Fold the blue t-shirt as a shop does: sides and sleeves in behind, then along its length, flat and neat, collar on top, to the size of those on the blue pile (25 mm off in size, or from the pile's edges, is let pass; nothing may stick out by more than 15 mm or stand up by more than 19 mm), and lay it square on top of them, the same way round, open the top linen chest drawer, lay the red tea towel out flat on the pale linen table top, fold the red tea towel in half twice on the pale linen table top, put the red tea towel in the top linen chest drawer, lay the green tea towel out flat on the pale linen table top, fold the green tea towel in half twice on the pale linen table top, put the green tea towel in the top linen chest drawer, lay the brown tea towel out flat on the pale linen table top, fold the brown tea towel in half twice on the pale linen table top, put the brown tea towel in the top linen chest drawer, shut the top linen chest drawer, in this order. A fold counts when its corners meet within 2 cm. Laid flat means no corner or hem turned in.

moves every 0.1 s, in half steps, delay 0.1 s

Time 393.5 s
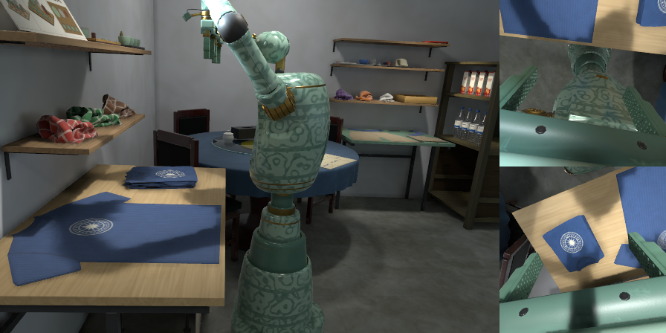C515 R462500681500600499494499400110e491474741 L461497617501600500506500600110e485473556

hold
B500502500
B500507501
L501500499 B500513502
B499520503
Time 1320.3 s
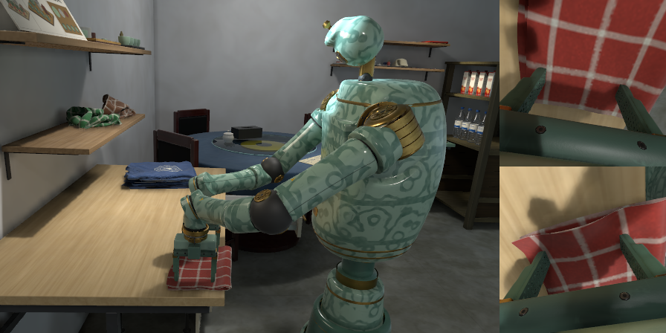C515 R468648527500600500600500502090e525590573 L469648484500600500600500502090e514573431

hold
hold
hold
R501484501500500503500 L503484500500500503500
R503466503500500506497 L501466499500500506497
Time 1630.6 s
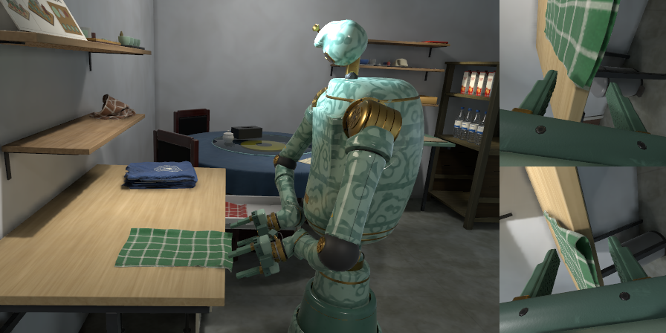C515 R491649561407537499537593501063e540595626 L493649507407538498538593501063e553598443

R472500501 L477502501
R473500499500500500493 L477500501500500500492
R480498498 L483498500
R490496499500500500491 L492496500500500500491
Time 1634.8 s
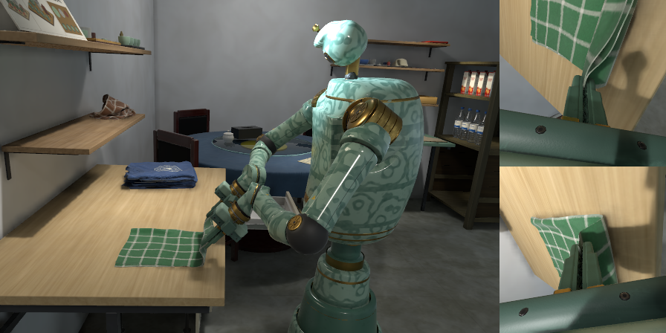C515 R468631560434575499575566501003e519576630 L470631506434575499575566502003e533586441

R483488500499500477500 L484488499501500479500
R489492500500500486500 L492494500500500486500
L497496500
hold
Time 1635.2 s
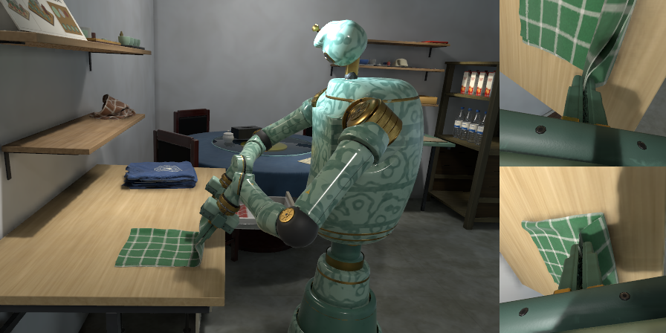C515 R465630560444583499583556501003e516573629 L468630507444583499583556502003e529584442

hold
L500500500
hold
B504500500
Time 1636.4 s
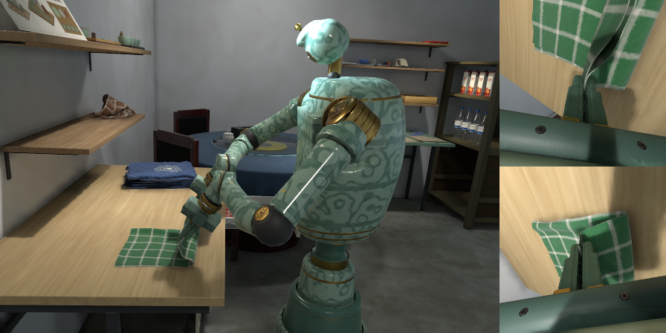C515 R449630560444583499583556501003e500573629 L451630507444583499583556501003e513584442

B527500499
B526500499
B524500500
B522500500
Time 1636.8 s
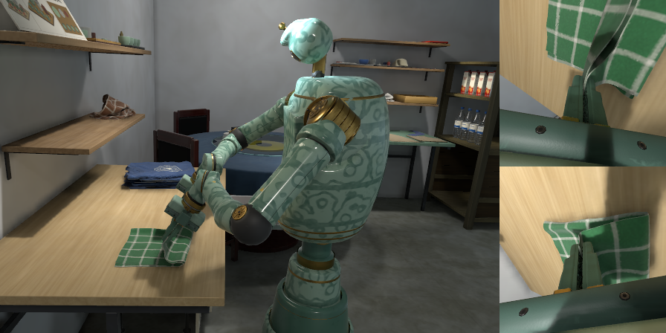C515 R438630560444583500583556501003e489573629 L440630507444583499583556501003e502584442

B518500499
B513500499
B509500500
hold
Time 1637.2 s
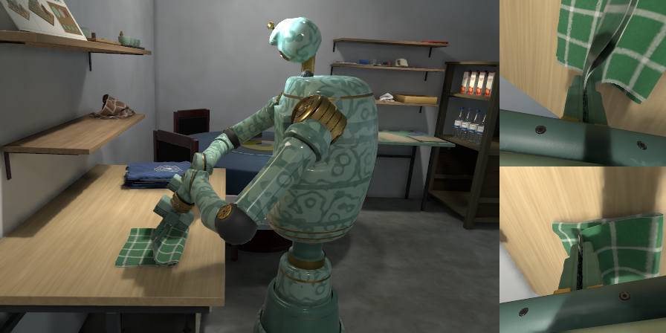C515 R432630560444583500583556501003e483573629 L434630507444583499583556501003e495584442

hold
hold
hold
hold
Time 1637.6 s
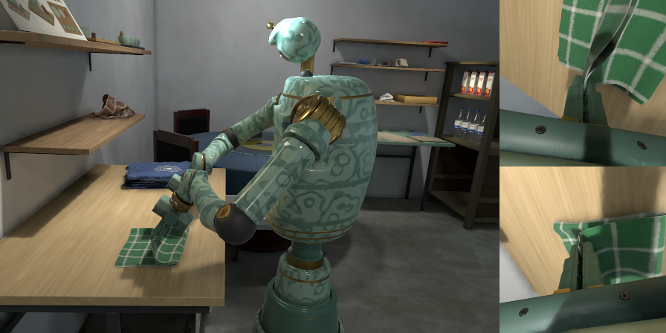C515 R432630560444583500583556501003e483573629 L434630507444583499583556501003e495584442

hold
R490506499501500490500 L491506497501500490500
R480514495501500482500 L482512496501500482500
R474518495499500477500 L476516496501500476500
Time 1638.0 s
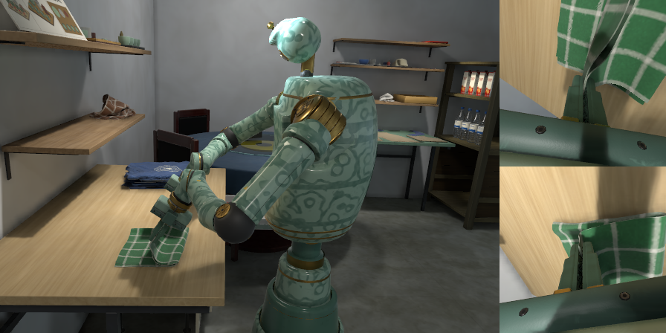C515 R430631560450586500586550501003e482573627 L432631506450586499586550501003e493583443

R476518496499498475500 L477518498501500476500
R479514496499498475500 L480516498501500476500
R480514495499500477500 L482514496501500476500
R479514496499500477500 L482514496501498476500
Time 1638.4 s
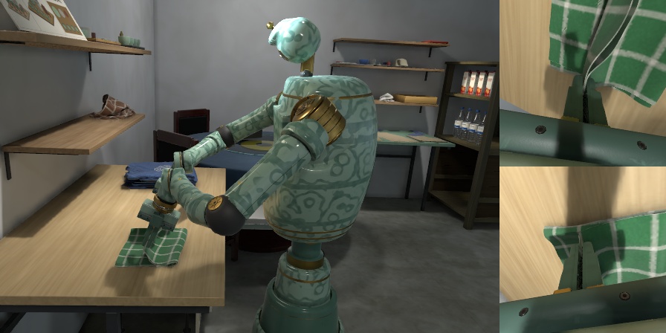C515 R425635559466594500594534501003e478570622 L428635506466594500594534501003e488581447

R480516498499498477500 L482514499501498479500
R479516499501498482500 L480516501501500482500
R480514501501500487500 L480514501500500486500
R482516499500500489500 L482514499500500489500
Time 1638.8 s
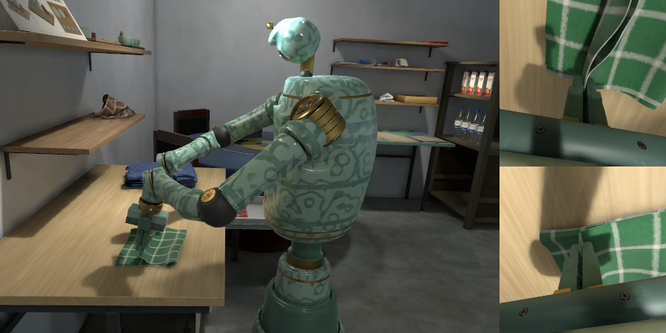C515 R420639559479598500598521502003e475569615 L423639505480598500598520502003e484579453

R482516499500500489500 L482514499500500492500
R483514500501500490500 L482514499501500490500
R483512500500500492500 L484514502501500490500
R486510500500500492500 L489512500500500492500
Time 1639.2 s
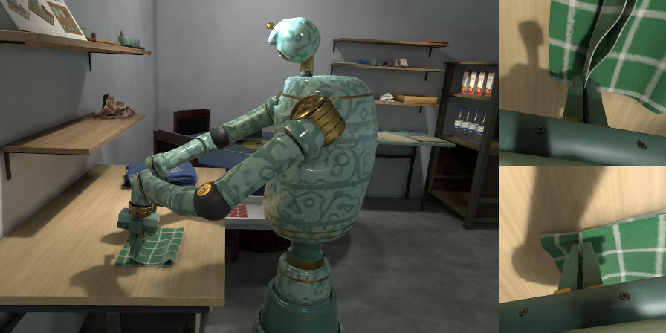C515 R417642559487599500599513502003e473570609 L419642505487599500599513502003e481578459

R487508499501500493500 L489508500500500494500
R489508500501500496500 L487506499500500494500
R489506500500500494500 L490508499500500494500
R490506502500500494500 L492506500500500494500
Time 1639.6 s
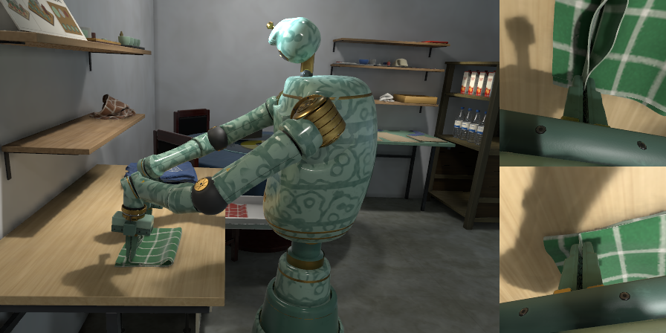C515 R414644559493600500600508502003e472569603 L417644505492600500600508502003e479576464

R492504500500500494500 L492504500500500494500
hold
R500500500
L503500500
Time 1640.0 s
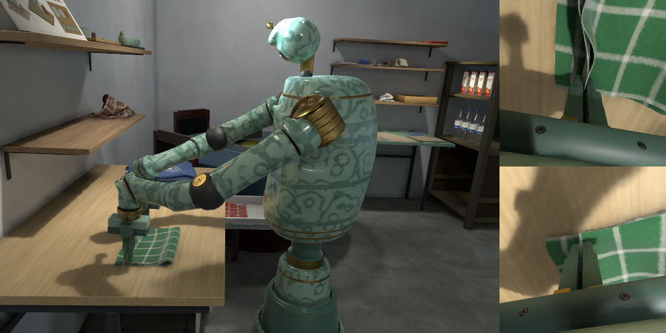C515 R413645559495600500600505502003e471569600 L415645505494600500600506502003e478575467

hold
hold
R494498500501500501510 L494498500500500500510
R490498499500500503520 L490498499500500500520
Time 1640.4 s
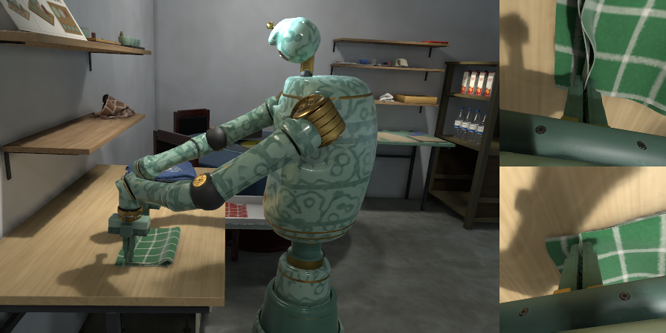C515 R412645559495600500600505502013e471569600 L415645505494600500600506502010e478575467

R487498499 L489496500500500503500
R489498500500500503512 L489496500500500503512
R489496500 L487496499500500503500
R489496500500500503511 L486496500500500503511
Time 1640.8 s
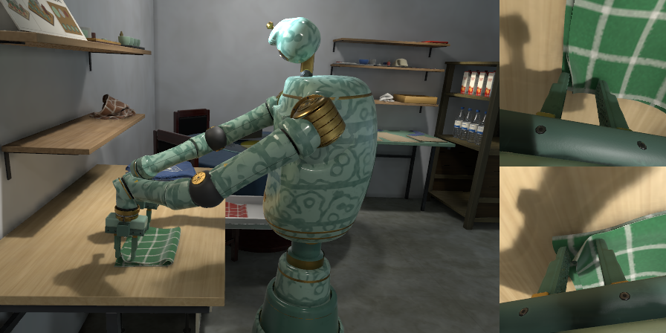C515 R410644559493600500600507502035e471568597 L412644505493600500600507502035e477574469

R487496499 L487498502
R487496499500500503500 L489498500500500503500
R492496500500502503500 L493496499
R496496502500500503504 L497496500500500503504
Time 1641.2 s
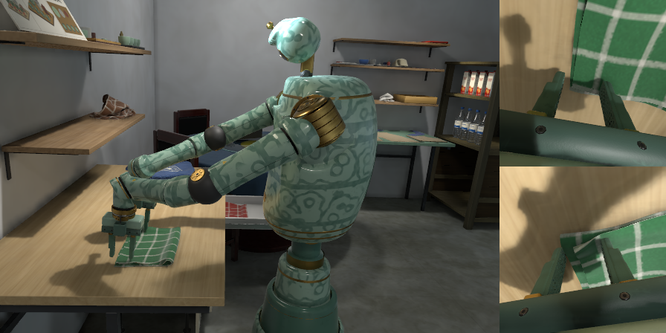C515 R407644559492600500600508502046e471567595 L410644505491600500600509502046e476573470

R499496501500500503500 L499496501500500503500
R500492500500500503500 L500494500500500503500
R501480499500500503500 L501480499500500503500
R503464500500500503500 L503464500500500503500
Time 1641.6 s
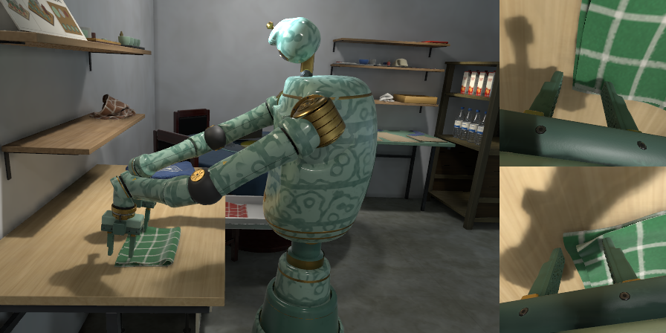C515 R407642559490599500599510502050e470567598 L410642505489599500599511502050e476573469

R503456500500500503500 L503456500
R504456501 L503456500499500501500
R504456501499500501500 L501456499499500501500
R503456500500500503503 L503456500500500503503
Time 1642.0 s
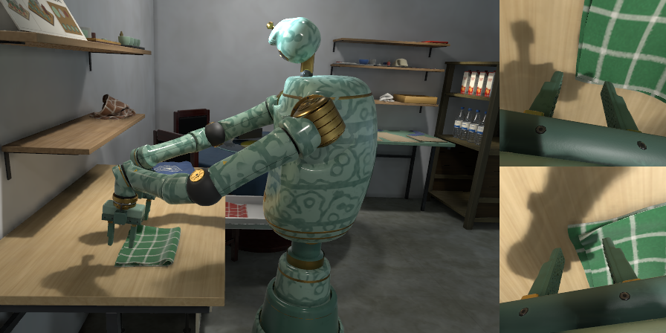C515 R407633559488599500599512502050e470564604 L410633505488599500599512502050e476571464

R503458500 L504456501500500503500
R507458498500500500508 L506458500501500501509
R517462502500500497500e496480524 L514462500500500497500
R528466502500500494510 L525466499500500494509
